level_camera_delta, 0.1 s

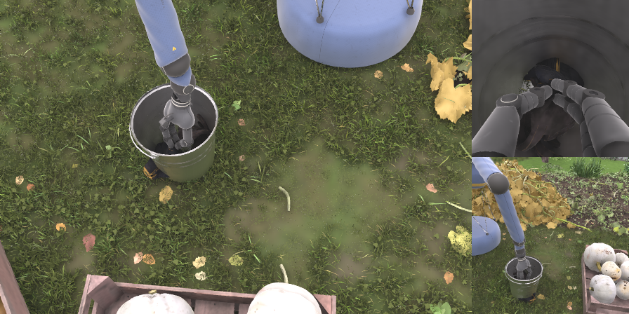R -298 1548 915, -21 95 -24, -73 1 68, 0, tips 0 -8 175, 15 10 178, -15 15 177. Camera 1680, -6 87 48, 100 6 0

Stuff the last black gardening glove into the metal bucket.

R500500501500500500501t500503498i500496498m500496498
